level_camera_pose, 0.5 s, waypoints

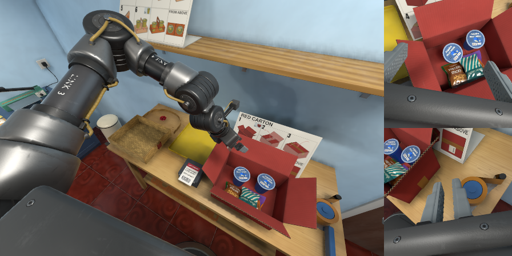R 602 511 101, -22 62 75, 96 0 28, 14. L 159 423 355, 57 77 30, 46 0 -89, 110. Base. Head 20 46. Camera 821, 0 72 70, 100 0 0
R650628275478562575596500528014 L540606339557577530546500411110 B500500500 E500500

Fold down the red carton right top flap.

R651628275 B500500579 E499499
